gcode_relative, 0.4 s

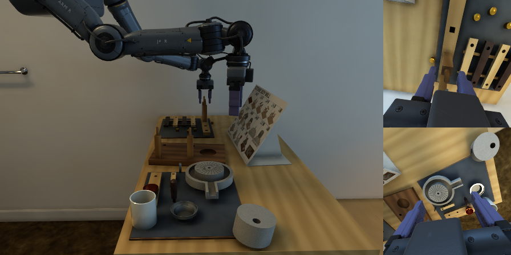R 631 -120 314, 0 0 -100, 0 -100 0, 94. L 392 616 151, 0 0 -100, -97 -25 0, 44. Base. Camera 700 -951 528, -23 92 -32, 97 24 -1

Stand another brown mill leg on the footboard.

T2 G91 G1 X0.9 Y-0.1 Z-30.4
